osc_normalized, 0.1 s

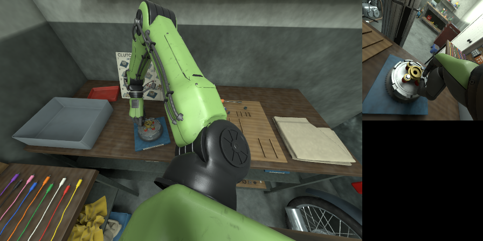R 424 -346 95, 0 1 -100, -38 92 1, 5, tips 18 33 107, 18 62 108, 6 43 74, -10 40 66. Base. Head -66 52. Camera 81 -69 611, 25 -56 -79, -91 -41 0

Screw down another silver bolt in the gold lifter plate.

[0.000, 0.000, 0.000, 0.007, 0.002, 0.007, 0.90, 0.000, 0.000, 0.000, 0.000, 0.000, 0.000, 0.000, 0.000, 0.000, 0.000, 0.000, 0.000, 0.000, 0.000, 0.000, 0.000, 0.000]
